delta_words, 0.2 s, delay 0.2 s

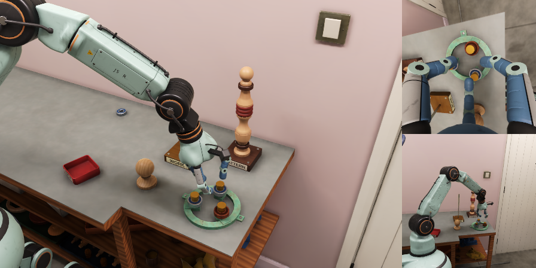R 15 631 694, 31 95 2, -90 30 -33, 43, tips 0 -30 146, 25 15 145, -25 15 145. Base. Camera 1496, -1 57 82, 100 2 0

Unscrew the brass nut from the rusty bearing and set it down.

R right 21 down 30 tipaway 1 cw 9 tipleft 12 open 6t500498501i503502501m497502501 B500500500
